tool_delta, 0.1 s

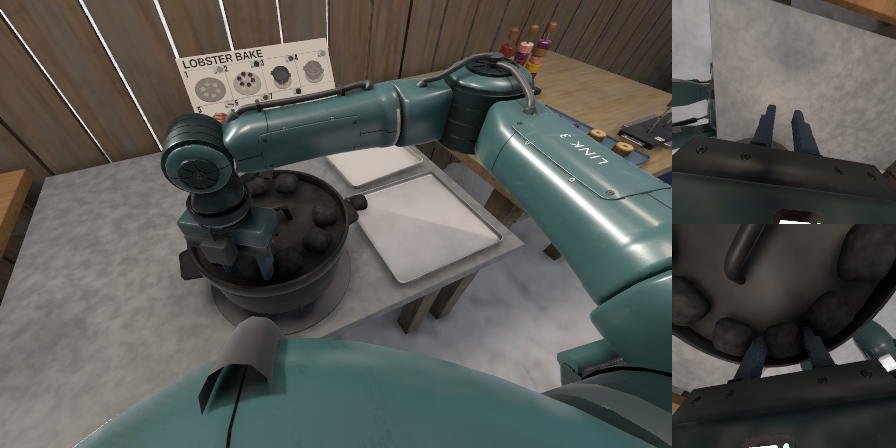R -135 371 235, 0 100 0, 98 0 -18, 51. L -470 319 198, 0 100 1, -42 -1 91, 24. Base. Camera 526, 0 75 66, 100 0 0

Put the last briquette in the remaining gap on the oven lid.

R501500485500500501500 L500500500 B500500500
